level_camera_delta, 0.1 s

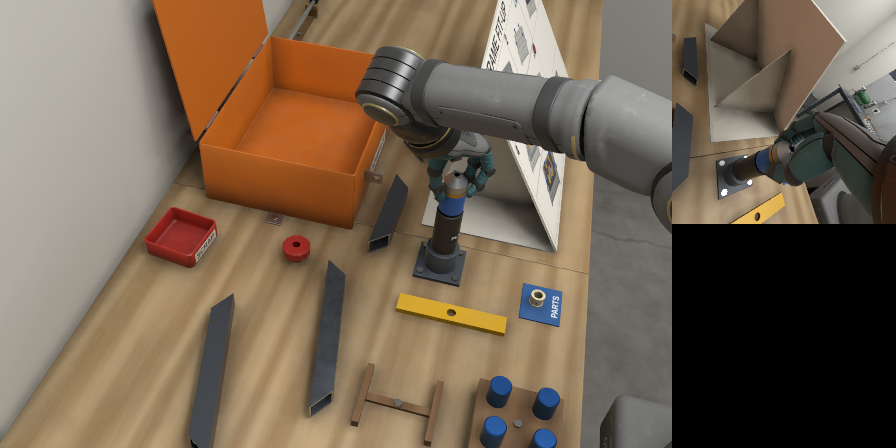R 161 605 656, 0 100 0, 92 0 40, 25, tips 13 21 104, 20 58 106, 6 58 105. Base. Camera 1608, 2 71 70, 100 -3 0

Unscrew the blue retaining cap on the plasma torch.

R500499500500440500485t501514497i499492498m500494498
